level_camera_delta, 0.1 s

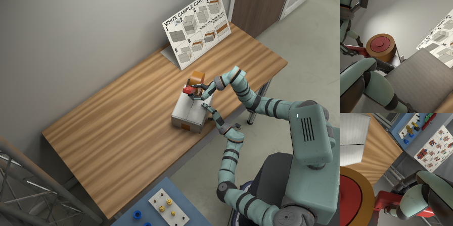R 56 1139 757, -86 26 43, -35 29 -89, 18, tips 11 20 104, 19 47 104, 4 53 106. L 140 1355 770, -61 46 64, 32 89 -33, 81, tips 13 10 103, 17 -88 105, 3 -89 106. Base. Camera 1419, -3 87 49, 100 4 0

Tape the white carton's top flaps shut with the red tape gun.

R492503481501500500485t517539481i498483491m500484492 L500503500500500500500t500500501i500498500m500500500 B500500500
